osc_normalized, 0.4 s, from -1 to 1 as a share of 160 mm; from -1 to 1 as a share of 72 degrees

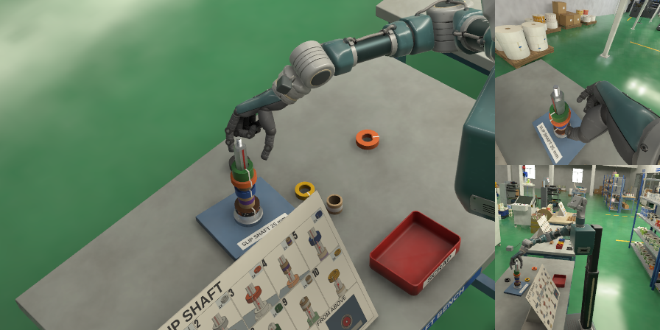R 564 -4 184, -6 50 -86, 99 11 -1, 37, tips 15 11 124, 15 83 125, 6 44 74, -10 40 66, -21 39 59. Base. Camera -86 976 1396, 38 -57 -73, -87 -48 -8

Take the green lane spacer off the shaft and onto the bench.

[-0.005, 0.005, 0.004, -0.005, -0.001, 0.003, 0.22, 0.000, 0.000, 0.000, 0.000, 0.000, 0.000, 0.000, 0.000, 0.000, 0.000, 0.000, 0.000, 0.000, 0.000, 0.000, 0.000, 0.000, 0.000]
